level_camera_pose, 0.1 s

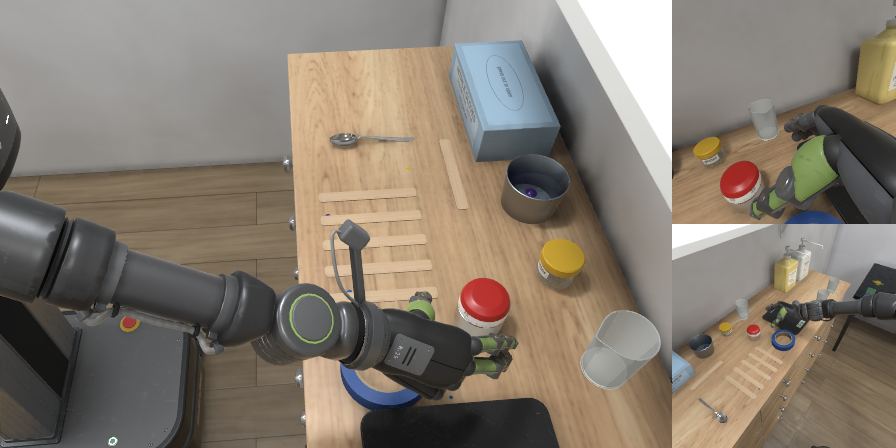R 140 585 315, 47 63 62, 80 0 -60, 83, tips 16 -2 113, 26 100 110, 7 102 114, -12 46 64, -26 44 58. Camera 698, 0 79 61, 100 0 0
R535646329547563562580500440083t500500500i500500500m500500500r500500500l500500500

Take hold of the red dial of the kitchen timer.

R536648332547563562580500440079t500505500i500496501m500495500
